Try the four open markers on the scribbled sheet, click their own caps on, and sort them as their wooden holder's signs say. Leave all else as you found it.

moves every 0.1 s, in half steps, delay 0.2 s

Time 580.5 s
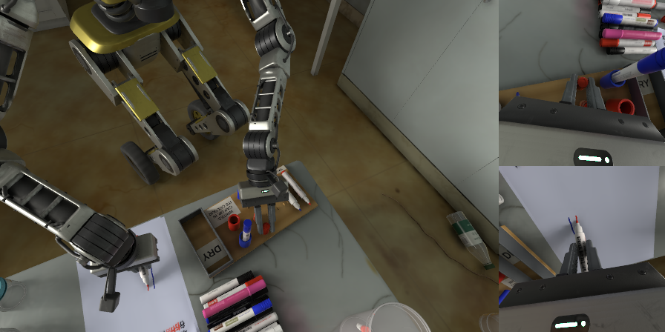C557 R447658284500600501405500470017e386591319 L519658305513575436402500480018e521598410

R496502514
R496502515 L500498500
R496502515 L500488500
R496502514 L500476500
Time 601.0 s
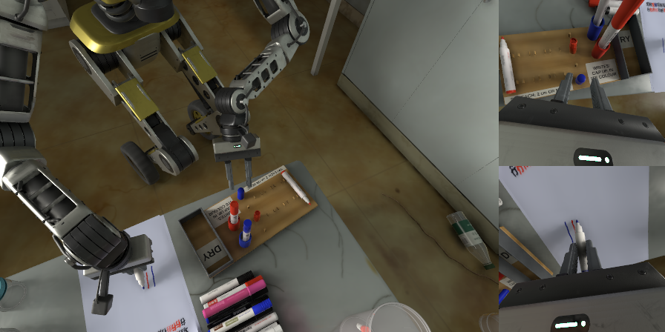C557 R446658282500600500405500470017e389602327 L503656330512579440402500480034e531602425

R498502506
R497502512 L501504498
R494502513 L500500500
R494502513
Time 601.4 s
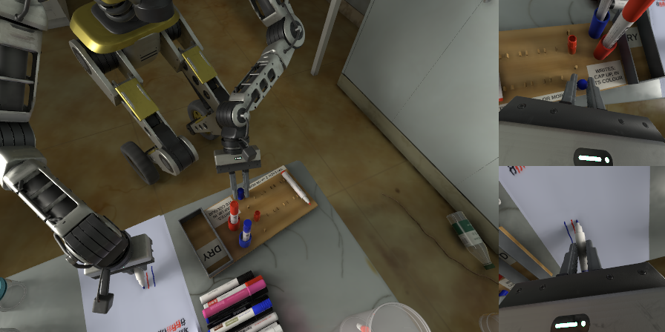C557 R445658283500600500405500470017e389602328 L503658328512579440402500480018e530603424

R496502514
R496502515
R494502515
R494502513 L500498500
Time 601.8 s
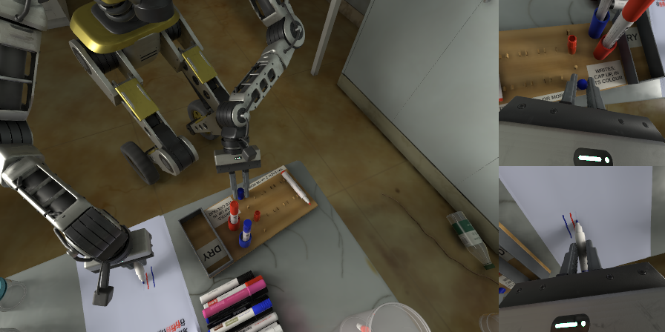C557 R444658286500600500405500470017e387602329 L503658328512579440402500480018e530603424

R496500514 L500488500
R496500514 L500476500
R496500514 L500460500
R494502513 L500452500e509492498
